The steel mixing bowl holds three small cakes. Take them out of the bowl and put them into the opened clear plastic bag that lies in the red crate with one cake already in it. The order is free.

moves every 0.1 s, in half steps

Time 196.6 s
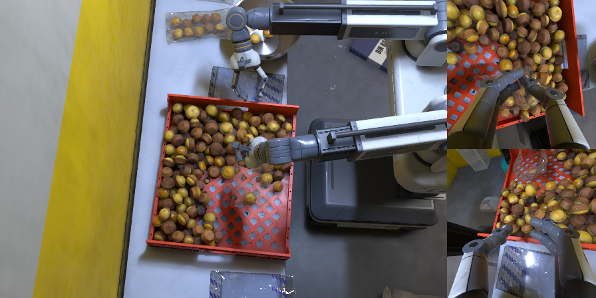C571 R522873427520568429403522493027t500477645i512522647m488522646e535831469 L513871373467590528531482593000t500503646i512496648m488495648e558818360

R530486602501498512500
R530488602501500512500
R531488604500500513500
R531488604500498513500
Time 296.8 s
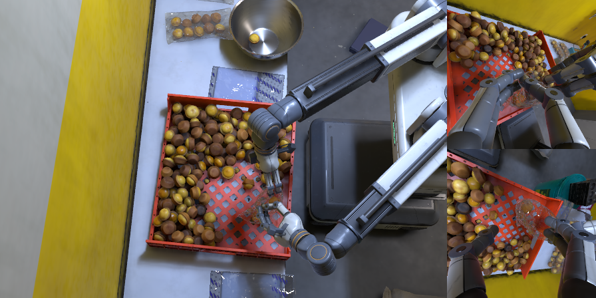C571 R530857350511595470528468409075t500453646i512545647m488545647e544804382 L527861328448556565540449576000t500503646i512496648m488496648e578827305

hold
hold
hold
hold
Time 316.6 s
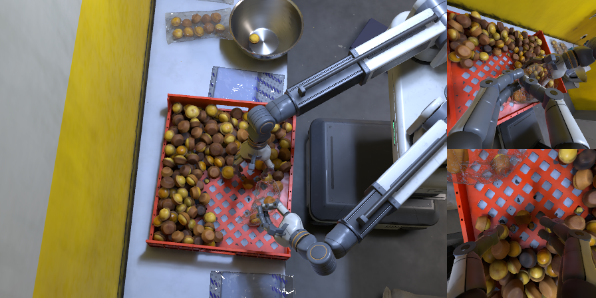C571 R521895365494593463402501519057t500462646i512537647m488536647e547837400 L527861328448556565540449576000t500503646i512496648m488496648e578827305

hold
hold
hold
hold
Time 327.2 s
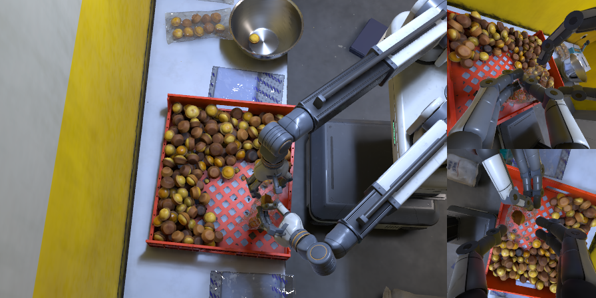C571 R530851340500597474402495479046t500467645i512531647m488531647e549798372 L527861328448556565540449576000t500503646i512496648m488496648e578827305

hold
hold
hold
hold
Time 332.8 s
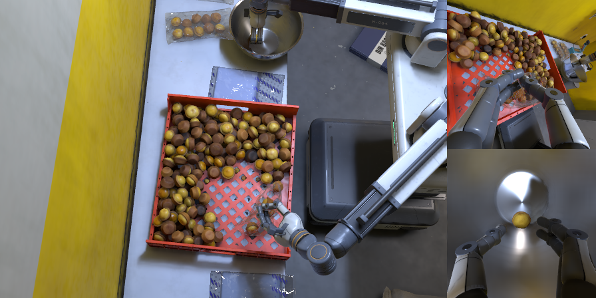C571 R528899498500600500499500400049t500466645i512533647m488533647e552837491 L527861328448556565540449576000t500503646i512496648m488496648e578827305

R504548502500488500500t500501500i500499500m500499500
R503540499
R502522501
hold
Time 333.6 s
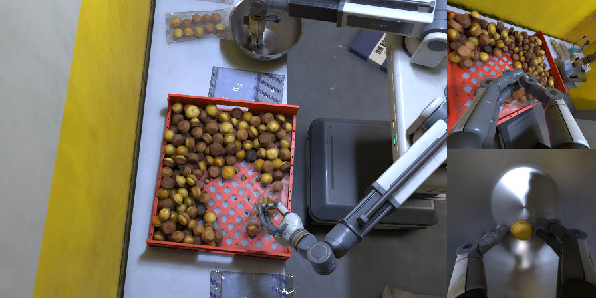C571 R529909498500600500506500400047t500467646i512532647m488532647e553844492 L527861328448556565540449576000t500503646i512496648m488496648e578827305

hold
Rt500505500i500495500m500495500
Rt500505500i500495500m500495500
Rt500505500i500495500m500495500
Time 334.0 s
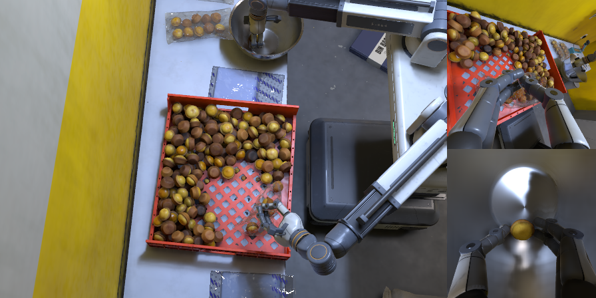C571 R529909498500600500506500400036t500473646i512526647m488526647e553844492 L527861328448556565540449576000t500503646i512496648m488496648e578827305

Rt500502500i500498500m500498500
Rt500502499i500498499m500498499
Rt500503499m500498499
Ri500498500
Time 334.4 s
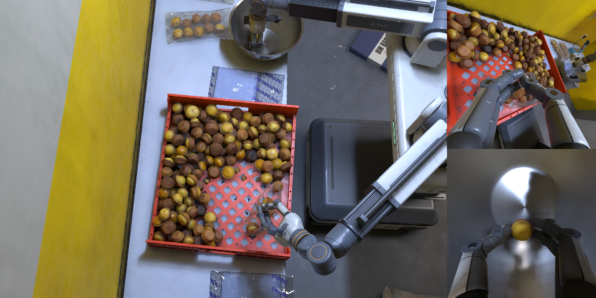C571 R529909498500600500506500400030t500476645i512523646m488523646e553844492 L527861328448556565540449576000t500503646i512496648m488496648e578827305

hold
Rt500501500
hold
hold
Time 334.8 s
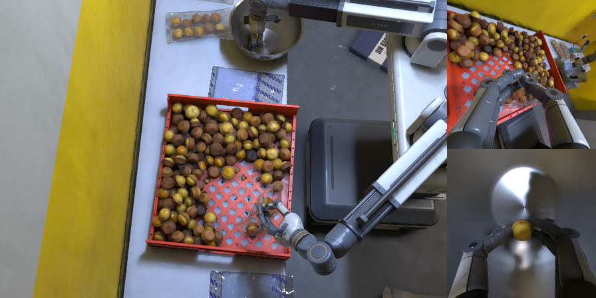C571 R529909498500600500506500400028t500477645i512522646m488523646e553844492 L527861328448556565540449576000t500503646i512496648m488496648e578827305

Rm500498500
R500492500
R501476498
R501462498t500501500
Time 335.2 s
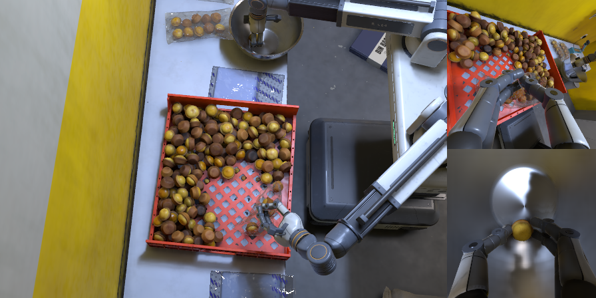C571 R528908498500600500506500400027t500477645i512522646m488522646e553843492 L527861328448556565540449576000t500503646i512496648m488496648e578827305

R503454499502500501500
R503452499i500499500
R504452497
R501462498t500501500
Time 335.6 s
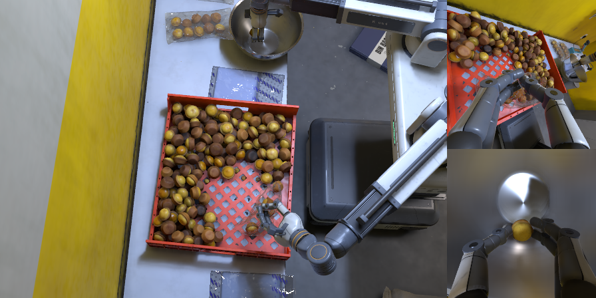C571 R529897498500600501506501400027t500477645i512522646m488522646e553835491 L527861328448556565540449576000t500503646i512496648m488496648e578827305

R500480500
hold
R502498501
hold
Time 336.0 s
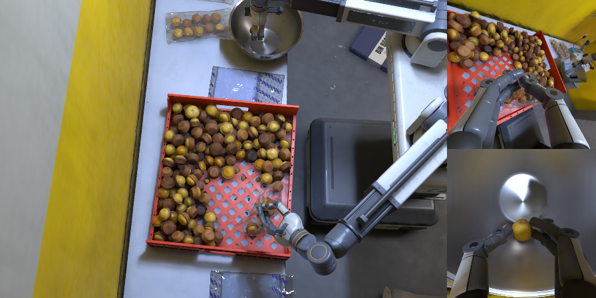C571 R529895498500600501506501400026t500478645i512521646m488522646e553833491 L527861328448556565540449576000t500503646i512496648m488496648e578827305

hold
hold
hold
hold
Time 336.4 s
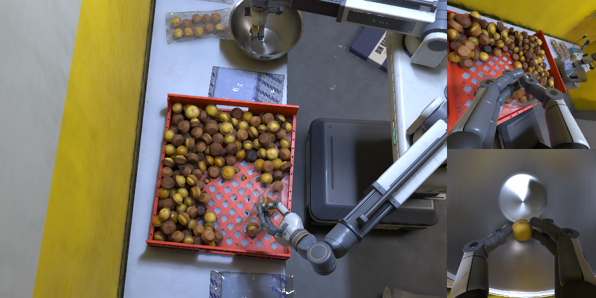C571 R529895498500600501506501400026t500478645i512521646m488522646e553833491 L527861328448556565540449576000t500503646i512496648m488496648e578827305

hold
hold
hold
hold
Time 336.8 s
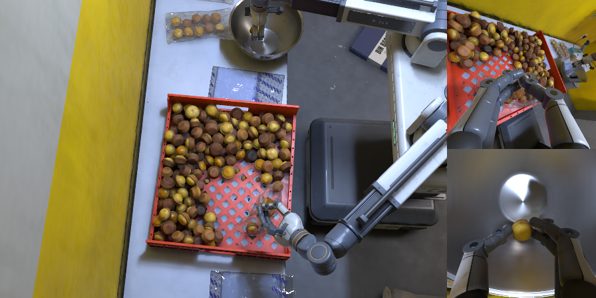C571 R529895498500600501506501400026t500478645i512521646m488522646e553833491 L527861328448556565540449576000t500503646i512496648m488496648e578827305

hold
hold
hold
hold
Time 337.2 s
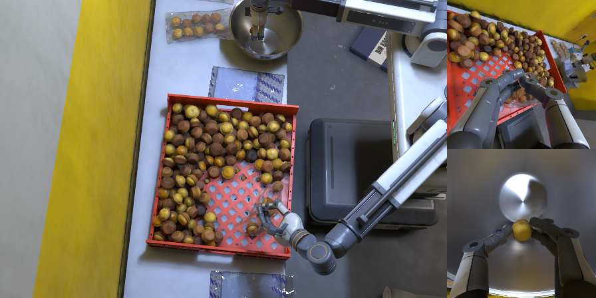C571 R529895498500600501506501400026t500478645i512521646m488522646e553833491 L527861328448556565540449576000t500503646i512496648m488496648e578827305

hold
Rt500499500
hold
hold
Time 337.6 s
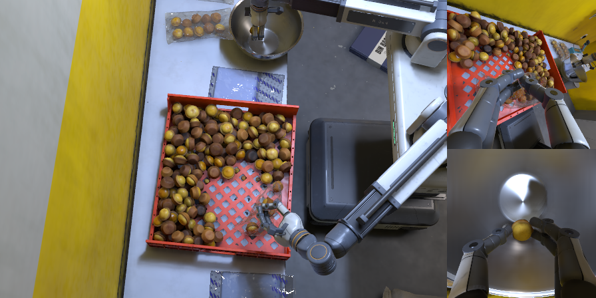C571 R529895498500600501506501400027t500477645i512521646m488522646e553833491 L527861328448556565540449576000t500503646i512496648m488496648e578827305

Rt500501500
Rt500502500m500499500
R503484499
R503462495500504500500
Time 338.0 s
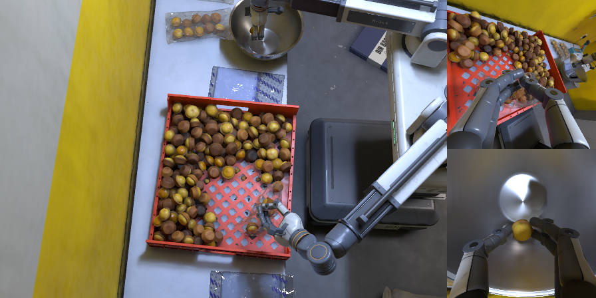C571 R529895498500600500506501400027t500477645i512521646m488522646e553832491 L527861328448556565540449576000t500503646i512496648m488496648e578827305

R503436490498506499500
R502414488498508499500
R504402479498510499500
R503398468498514499500
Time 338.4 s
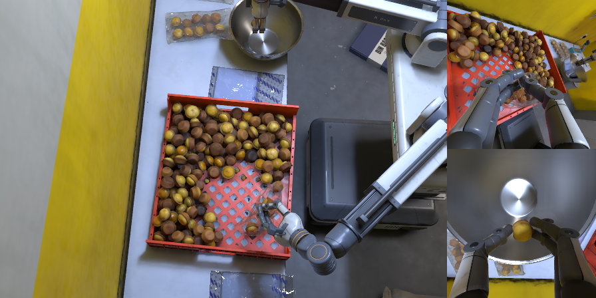C571 R529878495500600500500500400026t500478645i512521646m488522646e553819489 L527861328448556565540449576000t500503646i512496648m488496648e578827305

R502402454496516498500
R502412436497520496500
R501428420496524495500
R500446405496528495500
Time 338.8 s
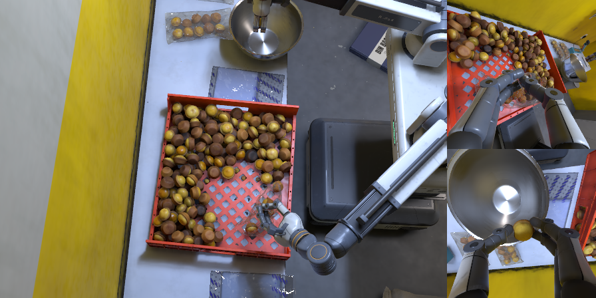C571 R530861484502600498488498401026t500478645i512521646m488522646e553804479 L527861328448556565540449576000t500503646i512496648m488496648e578827305

R499464398495528497500
R500474392495528497500
R500480392493530496500
R498482391494530495500
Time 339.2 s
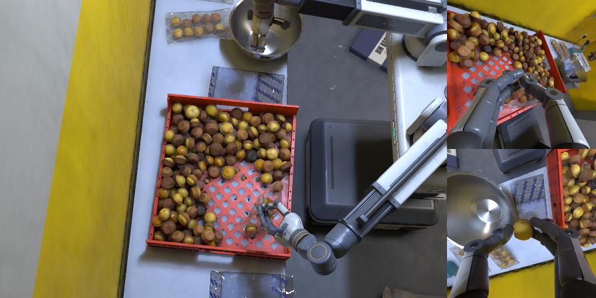C571 R529854461503600494468496405026t500478645i512521646m488522646e551799462 L527861328448556565540449576000t500503646i512496648m488496648e578827305

R500482392494528495500
R500482392495528497500
R500482392495530497500
R499482389495530497500
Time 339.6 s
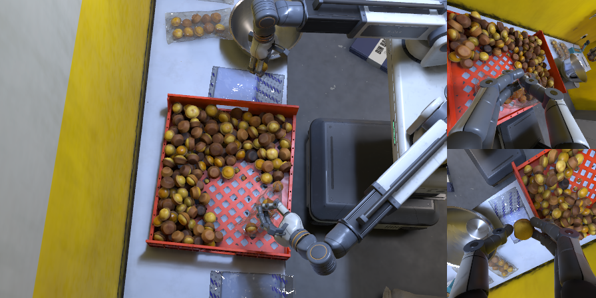C571 R529850438505599490448494415026t500478645i512521646m488522646e550796445 L527861328448556565540449576000t500503646i512496648m488496648e578827305

R498482391495528497500
R500482392493528496500
R500482392493530496500
R500480392495530497500
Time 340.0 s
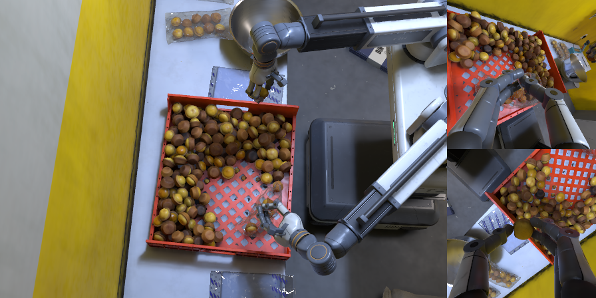C571 R528847411505599485429493430026t500478645i512521646m488522646e548794427 L527861328448556565540449576000t500503646i512496648m488496648e578827305

R500480392495528497500
R502482393493528496500
R502484393493530496500
R501486390495530497500
